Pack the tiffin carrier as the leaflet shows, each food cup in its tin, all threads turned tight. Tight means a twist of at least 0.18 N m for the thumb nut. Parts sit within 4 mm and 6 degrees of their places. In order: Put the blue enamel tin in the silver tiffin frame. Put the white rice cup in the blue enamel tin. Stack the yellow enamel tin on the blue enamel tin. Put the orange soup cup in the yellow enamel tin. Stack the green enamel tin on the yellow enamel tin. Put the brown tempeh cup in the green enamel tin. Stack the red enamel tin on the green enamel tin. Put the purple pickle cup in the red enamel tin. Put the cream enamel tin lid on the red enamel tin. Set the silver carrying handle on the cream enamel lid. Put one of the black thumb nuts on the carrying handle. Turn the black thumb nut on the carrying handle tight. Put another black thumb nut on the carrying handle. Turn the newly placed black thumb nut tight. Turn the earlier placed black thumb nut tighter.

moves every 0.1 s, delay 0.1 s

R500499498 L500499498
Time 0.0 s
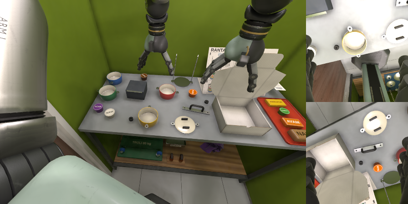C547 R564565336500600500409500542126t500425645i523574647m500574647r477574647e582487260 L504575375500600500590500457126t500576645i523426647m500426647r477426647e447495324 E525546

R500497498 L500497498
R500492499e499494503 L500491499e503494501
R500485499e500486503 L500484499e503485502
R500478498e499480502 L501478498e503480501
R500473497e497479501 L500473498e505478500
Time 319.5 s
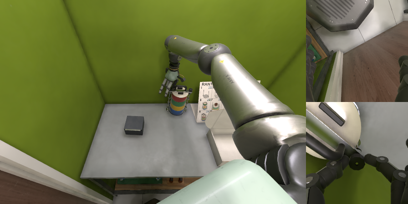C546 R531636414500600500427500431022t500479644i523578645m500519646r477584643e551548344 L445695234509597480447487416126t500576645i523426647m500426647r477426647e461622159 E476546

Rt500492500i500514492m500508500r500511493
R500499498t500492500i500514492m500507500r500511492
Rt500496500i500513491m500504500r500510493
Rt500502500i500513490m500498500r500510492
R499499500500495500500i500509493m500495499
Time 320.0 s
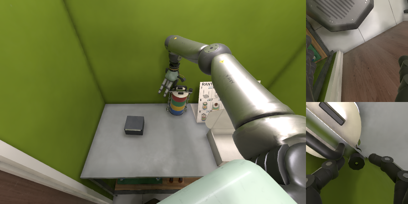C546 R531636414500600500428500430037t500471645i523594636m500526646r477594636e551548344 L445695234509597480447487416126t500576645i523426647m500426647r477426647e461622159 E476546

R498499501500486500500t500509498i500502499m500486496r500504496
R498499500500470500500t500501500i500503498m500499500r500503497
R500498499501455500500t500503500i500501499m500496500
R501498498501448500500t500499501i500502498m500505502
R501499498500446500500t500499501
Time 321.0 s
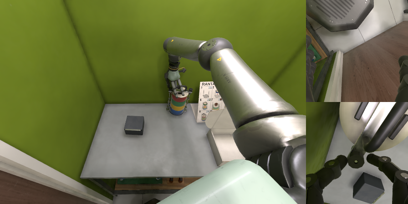C546 R531636415500600499558499418025t500477645i523602629m500520647r477598633e550544344 L445695234509597480447487416126t500576645i523426647m500426647r477426647e461622159 E476546

R500499498501498500500t500499500m500495500
R501499498500504500500t500504499m500493498
R500499498500508500500t500513495i500495504m500481492r500502499
R499499498500515500500t500522491i500494505m500472486r500498501
R500499498500521500500t500523490i500494505m500470484r500495504
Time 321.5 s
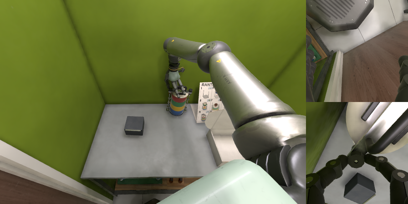C546 R531638415500600500557500418021t500479645i523600631m500517646r477599633e550547344 L445696234509597480447488416126t500576645i523426647m500426647r477426647e461622160 E476546

R500499498500515500500i500494505m500469484r500494505
Ri500494505r500493505
Ri500493505
Ri500493504
R500498498500503500500i500494504
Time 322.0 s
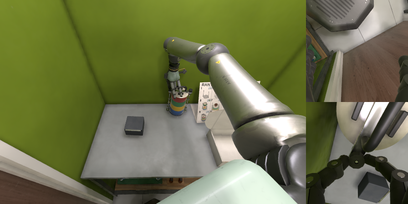C546 R531638415500600500542500409019t500480644i523591638m500517646r477587641e549548344 L445696234509597480447488416126t500576645i523426647m500426647r477426647e461622159 E476546

R499498498500514500500i500493504r500503498
R499498498500524500500i500493504
R500498498500519500500i500496502
Ri500497502
Ri500497501
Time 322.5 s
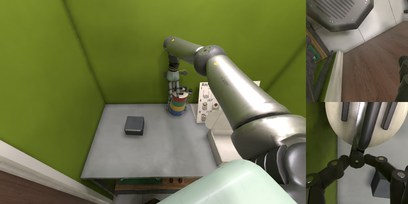C546 R531638415500600499518499402018t500481644i523582643m500517646r477586642e547550344 L445696234509597480447487416126t500576645i523426647m500426647r477426647e461622159 E476546

hold
R500498498501503500500
R500498498501514500500i500498501
R500498498500525500500e496501500
R500499498500519500500
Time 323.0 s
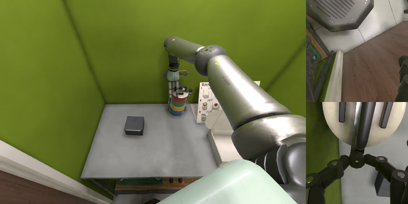C546 R531638415500600500505500400019t500481644i523579645m500517646r477586642e548549344 L445696234509597480447487416126t500576645i523426647m500426647r477426647e461622160 E476546

R497498498500507500500
hold
hold
Rt500514495m500477490r500502499
R497498497501499500500t500505498m500492497r500501500
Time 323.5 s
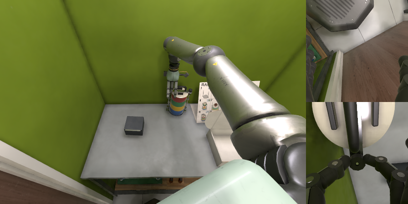C546 R532638415500600499493499400017t500482644i523578645m500517646r477586642e547550344 L445696234509597480447487416126t500576645i523426647m500426647r477426647e461622160 E476546

R497498498501498500500t500499500m500500501
R497499498500497501500m500501500
R497499498500497500500t500499500
R497499498500498500500m500500499r500501500
Rt500497500i500502499m500502500r500502499
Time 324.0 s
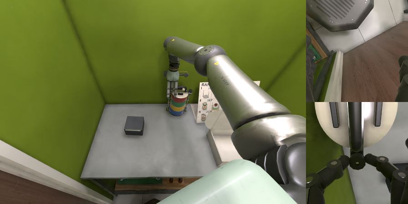C546 R531637415501600499496500400022t500479644i523578645m500519647r477585643e547549344 L445696234509597480447487416126t500576645i523426647m500426647r477426647e461622160 E476546

Rt500493500i500509495m500507500r500507495
R500499497500499500500t500491500i500514492m500508500r500512492
Rt500494500i500514492m500506499r500511492
R500497498t500497500i500513491m500502500r500509493
R500491498i500512491r500507494
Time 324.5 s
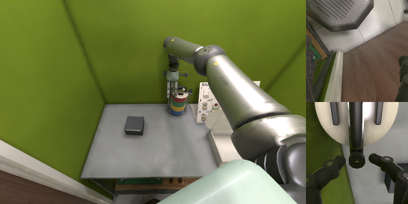C546 R531637415500600499497499400038t500472645i523592638m500527646r477596635e547549344 L445696234509597480447487416126t500576645i523426647m500426647r477426647e461622160 E476546

R500484495t500497500m500502500
R499479484t500494500i500506495m500506500r500504497
R497475473t500491500m500509500
R496476464t500489500m500511500e547475493
R494479455t500488500m500511500e544472489
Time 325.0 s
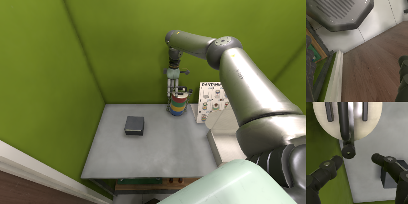C546 R530628408500600500497500400050t500466645i523602630m500533646r477602630e565539343 L445696234509597480447487416126t500576645i523426647m500426647r477426647e461622159 E476546

R493482451500500500500m500508500r500502498e536471487
R492484451r500502498e529476487
R494488459
R496490471
R498495484e504494497
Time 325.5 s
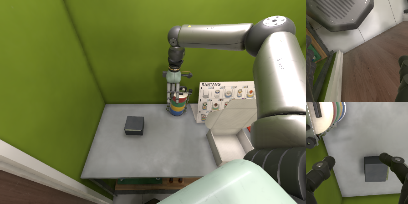C546 R527619386500600501496501400069t500456645i523602629m500542647r477601631e580529337 L445696234509597480447488416126t500576645i523426647m500426647r477426647e461622160 E476546

R498498493e498494499
R499499497
hold
hold
hold
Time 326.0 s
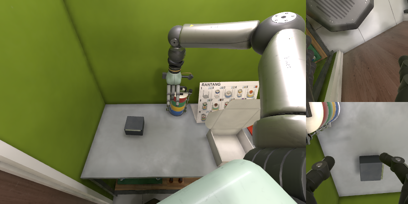C546 R527619383500600500497500400069t500456645i523602629m500542647r477601631e580527336 L445696234509597480447487416126t500576645i523426647m500426647r477426647e461622160 E476546

hold
hold
hold
hold
hold
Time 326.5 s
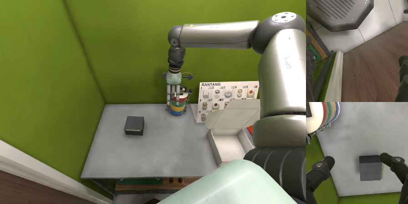C546 R527619383500600500497500400069t500456645i523602629m500542647r477601631e580527336 L445696234509597480447487416126t500576645i523426647m500426647r477426647e461622160 E476546

hold
hold
hold
hold
hold
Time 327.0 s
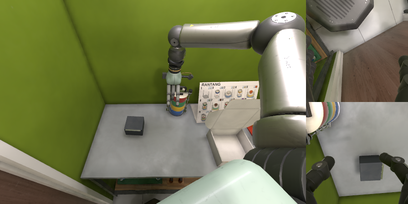C546 R527619383500600500497500400069t500456645i523602629m500542647r477601631e580527336 L445696234509597480447487416126t500576645i523426647m500426647r477426647e461622160 E476546

done
